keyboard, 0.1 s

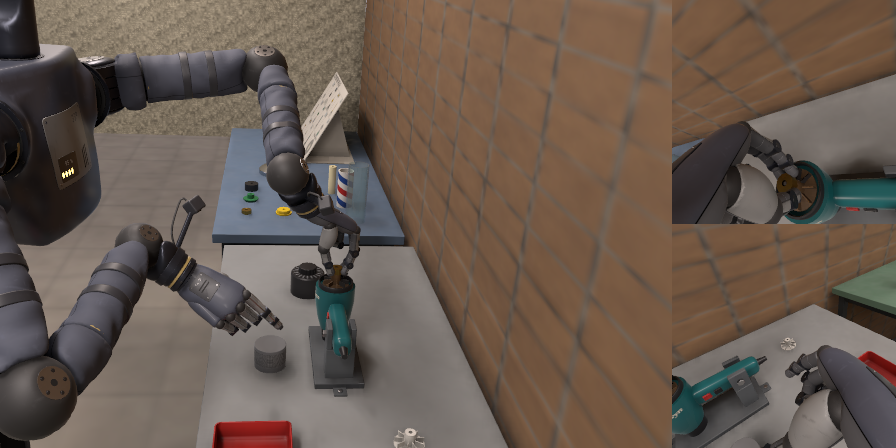R -102 575 967, 49 71 51, 72 0 -69, 59, tips 15 -4 124, 15 97 126, 6 44 74, -10 40 66, -22 39 60. L 35 566 1128, 0 100 -2, -85 0 -52, 12, tips 16 -31 124, 24 -56 125, 7 -61 127, -10 -43 57, -22 -42 51. Camera 735, 2 39 92, 100 -5 0

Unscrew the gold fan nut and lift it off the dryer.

R> x1 L> d1 s1 q12 x12 thumb 0 1 0 middle 0 -1 0 ring 0 0 1 little 1 1 1
